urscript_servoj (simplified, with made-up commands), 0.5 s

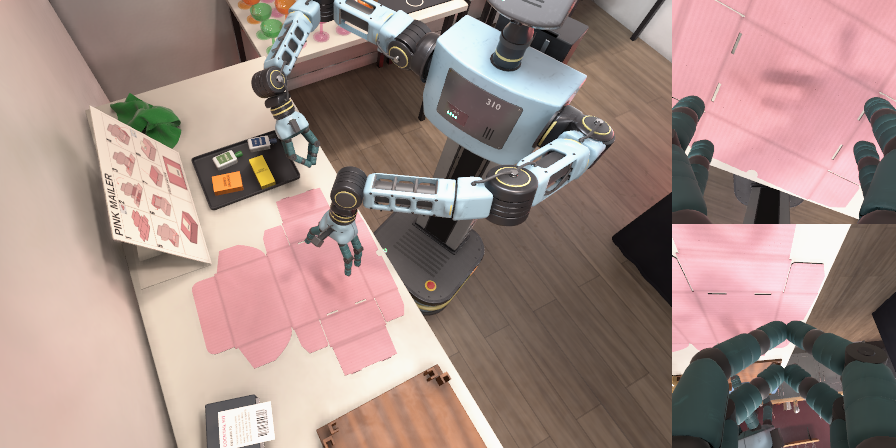R joints -9 96 1 111 -49 64 27, 413 -285 991, 8 64 -77, -96 26 12, 0, tips 19 -5 131, 19 8 131, -19 6 131, -19 -7 130. L joints 100 -4 -106 59 -84 76 -26, 561 -60 974, 21 1 -98, 2 -100 0, 111, tips 19 64 131, 19 -63 131, -19 -63 131, -19 64 131. Torso joints 698. Base. Camera 895 227 1886, -38 -32 -87, -67 74 2
right: servoj([-0.1635, 1.6764, 0.0247, 1.9440, -0.8515, 1.1198, 0.4729])
right: rq_move(255)
right: set_thumb([0.019, -0.005, 0.131])
right: set_index([0.019, 0.008, 0.131])
right: set_middle([-0.019, 0.006, 0.131])
right: set_ring([-0.019, -0.007, 0.130])
left: servoj([1.7485, -0.0741, -1.8442, 1.0242, -1.4630, 1.3252, -0.4612])
left: rq_move(1)
left: set_thumb([0.019, 0.064, 0.131])
left: set_index([0.019, -0.063, 0.131])
left: set_middle([-0.019, -0.063, 0.131])
left: set_ring([-0.019, 0.064, 0.131])
set_torso([0.698])
set_base([0.000, 0.000, 0.0000])

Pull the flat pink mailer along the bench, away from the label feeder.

right: servoj([0.0265, 1.7323, -0.2899, 1.9600, -0.7936, 1.0311, 0.3539])
right: set_thumb([0.019, -0.002, 0.130])
right: set_index([0.019, 0.004, 0.129])
right: set_middle([-0.019, 0.004, 0.129])
right: set_ring([-0.019, -0.003, 0.129])
left: servoj([1.6638, -0.0955, -1.8930, 0.9968, -1.5072, 1.2494, -0.4495])
left: rq_move(0)
left: set_index([0.019, -0.064, 0.131])
left: set_middle([-0.019, -0.064, 0.131])
